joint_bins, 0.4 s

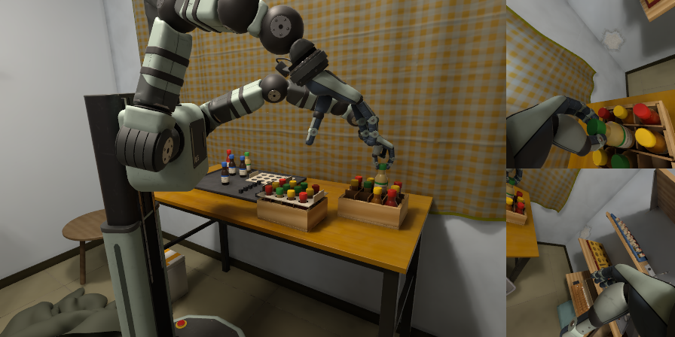R joints 166 -15 -45 111 -47 -25 0, 470 -307 379, 0 0 -100, 100 0 0, 81, tips 13 -10 103, 18 89 104, 3 90 105, -11 90 102. L joints 117 -13 -27 56 -19 -25 36, 714 208 187, -1 -1 -100, -97 -25 1, 20, tips 13 -22 104, 20 -55 105, 5 -55 105, -8 -36 47. Torso joints 676. Base. Camera 377 -825 472, -11 96 -27, 99 10 -4

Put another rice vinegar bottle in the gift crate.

128 128 128 128 128 128 128 255 128 128 128 128 128 128 128 128 128 128 128 128 123 128 128 129 131 133 128 17 127 127 127 128 128 128 128 128 128 128 128 128 128 128 128 128
